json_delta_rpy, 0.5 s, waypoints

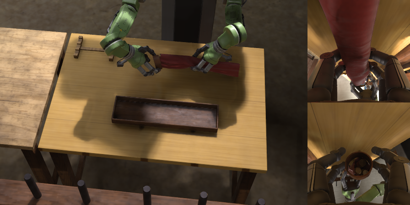R 439 -117 81, -30 58 -76, -93 -34 10, 53, tips 18 -34 147, 18 35 146, -18 36 147, -18 -36 147. L 413 66 64, 2 -54 -84, 100 3 1, 3, tips 18 9 142, 18 -10 143, -18 -18 145, -18 14 144. Base. Camera 1654 54 1589, -56 -8 -83, -13 99 -1

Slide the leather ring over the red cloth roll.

{"right": {"position": {"x": -10.2, "y": 6.5, "z": 7.8}, "rotation": {"roll": -4.5, "pitch": -1.6, "yaw": -4.4}, "thumb": {"thumb_x": 0.0, "thumb_y": -0.2, "thumb_z": 0.0}, "index": {"index_x": 0.0, "index_y": 0.3, "index_z": 0.0}, "middle": {"middle_x": 0.0, "middle_y": -39.0, "middle_z": -13.0}, "ring": {"ring_x": 0.0, "ring_y": 39.0, "ring_z": -13.0}}, "left": {"position": {"x": -0.2, "y": 0.1, "z": 0.6}, "grip": 0.00, "thumb": {"thumb_x": -0.2, "thumb_y": -19.2, "thumb_z": -10.5}, "index": {"index_x": 0.0, "index_y": 30.0, "index_z": -18.1}, "middle": {"middle_x": 0.0, "middle_y": 37.5, "middle_z": -21.0}, "ring": {"ring_x": 0.0, "ring_y": -34.6, "ring_z": -19.9}}}
